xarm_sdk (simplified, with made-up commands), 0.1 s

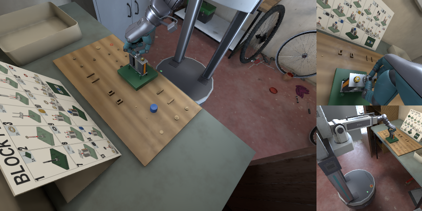R 662 -44 930, -1 2 -100, 76 -65 -2, 0, tips 17 35 104, 19 61 104, 7 33 77, -8 29 69, -17 31 60. Base. Camera 1009 247 1325, -46 -21 -86, -57 81 11
arm.set_servo_cartesian([661.9, -44.3, 929.6, -178.9, -0.5, 49.1])
arm.set_gripper_position(0)
arm.move_thumb(16.9, 35.3, 103.7)
arm.move_index(18.7, 61.0, 104.0)
arm.move_middle(6.8, 32.7, 76.9)
arm.move_ring(-8.0, 28.8, 69.4)
arm.move_little(-16.7, 30.7, 60.3)
base.move(0.0, 0.0, 0.0)

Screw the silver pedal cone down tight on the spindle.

arm.set_servo_cartesian([661.8, -43.1, 930.4, -179.5, 0.1, 20.6])
arm.move_thumb(17.0, 35.3, 103.6)
arm.move_index(18.8, 61.0, 104.1)
arm.move_middle(6.8, 33.2, 79.1)
arm.move_ring(-8.0, 29.3, 71.6)
arm.move_little(-16.4, 30.8, 61.1)
base.move(0.1, 0.1, 0.0)
